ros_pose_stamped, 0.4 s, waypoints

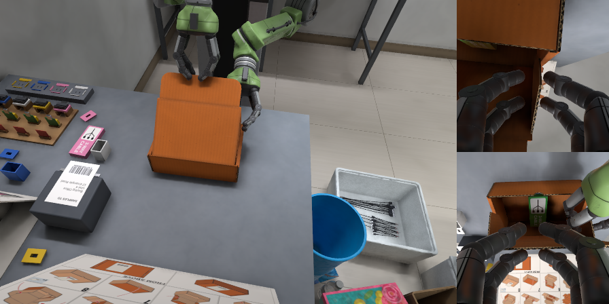R 425 -12 217, 41 1 -91, -2 100 0, 14, tips 19 -15 146, 18 15 146, -18 15 147, -18 -15 146. L 480 105 117, 91 3 -42, -7 99 -8, 21, tips 18 20 146, 18 -18 147, -18 -18 146, -18 17 146. Base. Camera 982 140 634, -61 -7 -79, -15 99 3
right_pose: {position: {x: 0.4255, y: -0.0122, z: 0.2170}, orientation: {x: -0.011, y: 0.978, z: 0.004, w: 0.209}}
right_gripper: {position: 0.0138}
right_thumb: {thumb_x: 0.0186, thumb_y: -0.0147, thumb_z: 0.1463}
right_index: {index_x: 0.0184, index_y: 0.0151, index_z: 0.1464}
right_middle: {middle_x: -0.0184, middle_y: 0.0146, middle_z: 0.1466}
right_ring: {ring_x: -0.0184, ring_y: -0.0147, ring_z: 0.1464}
left_pose: {position: {x: 0.4796, y: 0.1051, z: 0.1166}, orientation: {x: -0.051, y: 0.842, z: -0.013, w: 0.538}}
left_gripper: {position: 0.0212}
left_thumb: {thumb_x: 0.0181, thumb_y: 0.0196, thumb_z: 0.1463}
left_index: {index_x: 0.0184, index_y: -0.0177, index_z: 0.1466}
left_middle: {middle_x: -0.0184, middle_y: -0.0177, middle_z: 0.1463}
left_ring: {ring_x: -0.0184, ring_y: 0.0174, ring_z: 0.1464}
base: {forward: 0.0000, left: 0.0000, turn_left: 0.000}

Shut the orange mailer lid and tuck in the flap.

right_pose: {position: {x: 0.4250, y: -0.0120, z: 0.2171}, orientation: {x: -0.011, y: 0.978, z: 0.004, w: 0.210}}
right_thumb: {thumb_x: 0.0186, thumb_y: -0.0145, thumb_z: 0.1463}
right_index: {index_x: 0.0184, index_y: 0.0149, index_z: 0.1464}
right_middle: {middle_x: -0.0184, middle_y: 0.0153, middle_z: 0.1465}
right_ring: {ring_x: -0.0184, ring_y: -0.0157, ring_z: 0.1464}
left_pose: {position: {x: 0.4373, y: 0.1367, z: 0.1354}, orientation: {x: -0.024, y: 0.871, z: 0.003, w: 0.491}}
left_gripper: {position: 0.0593}
left_thumb: {thumb_x: 0.0181, thumb_y: 0.0379, thumb_z: 0.1467}
left_index: {index_x: 0.0184, index_y: -0.0376, index_z: 0.1467}
left_middle: {middle_x: -0.0184, middle_y: -0.0383, middle_z: 0.1468}
left_ring: {ring_x: -0.0184, ring_y: 0.0383, ring_z: 0.1464}
base: {forward: 0.0000, left: -0.0001, turn_left: 0.000}
